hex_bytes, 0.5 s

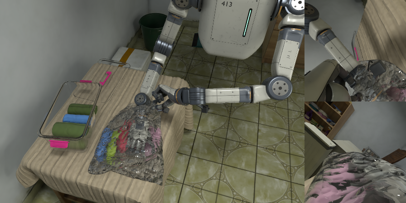R -65 938 603, -6 89 -46, -8 -46 -88, 0, tips 64 95 80, 23 81 104, 4 84 111, -13 78 106, -32 69 91. L -12 783 727, -76 64 -11, 14 0 -99, 0, tips 15 -39 123, 16 -55 124, 7 -43 67, -10 -41 61, -22 -40 55. Camera 1458, -2 72 69, 100 2 0

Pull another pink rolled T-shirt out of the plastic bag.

800800800800800800FFF8008008008037FA81080080080080080080080D804801800800800800800800E6B7FF8428047FF7B87F98017FB82E8018018257F8802823
